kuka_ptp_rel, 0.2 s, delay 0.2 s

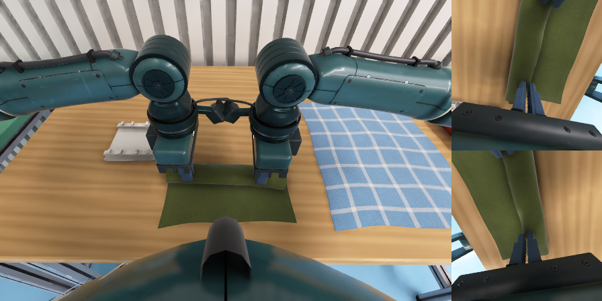R joints 84 29 -80 121 88 -98 3, 346 -66 33, 1 1 -100, 100 -4 1, 6. L joints 85 31 -82 120 90 -97 -3, 352 74 33, 0 0 -100, -100 3 0, 6. Torso joints 269. Base. Head 0 49. Camera 108 0 374, 66 0 -75, 0 -100 0

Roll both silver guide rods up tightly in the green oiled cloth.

R: PTP_REL {A1 -0.06, A2 -0.49, A3 -0.15, A4 -4.80, A5 -0.98, A6 0.16, A7 -4.40}
R: GRIP(8.0)
L: PTP_REL {A1 -0.15, A2 -0.84, A3 -0.14, A4 -5.24, A5 -1.01, A6 0.05, A7 -4.48}
L: GRIP(7.9)
